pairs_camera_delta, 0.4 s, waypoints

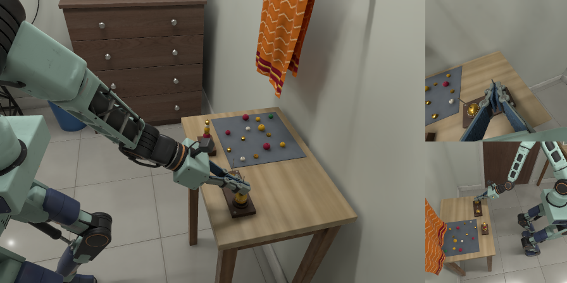R 72 112 760, 80 41 44, 9 64 -76, 0. Base. Camera 653, 5 -76 -65

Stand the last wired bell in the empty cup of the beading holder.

position x=-1 y=+5 z=+5 grip=-1 | base forward=+0 left=+0 turn_left=+0.0
